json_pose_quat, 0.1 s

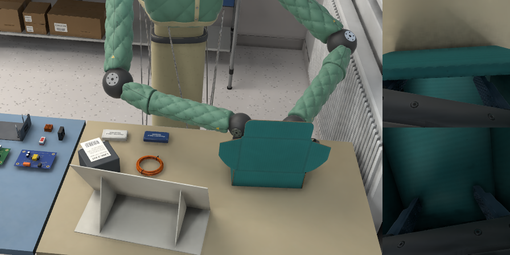R 746 203 867, 2 22 -98, 100 -8 0, 90. L 767 364 868, 0 11 -99, 92 -38 -5, 100. Base. Camera 2065 -173 2147, -77 9 -63, 9 100 4
{"right": {"position": [0.746, 0.203, 0.867], "rotation": [0.074, -0.729, -0.676, -0.082], "gripper": 0.090}, "left": {"position": [0.767, 0.364, 0.868], "rotation": [0.047, -0.831, -0.554, -0.030], "gripper": 0.100}, "base": [0.000, 0.000, 0.000]}

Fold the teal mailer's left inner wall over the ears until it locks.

{"right": {"position": [0.746, 0.202, 0.858], "rotation": [0.066, -0.727, -0.678, -0.085]}, "left": {"position": [0.768, 0.369, 0.864], "rotation": [0.057, -0.820, -0.568, -0.037]}}
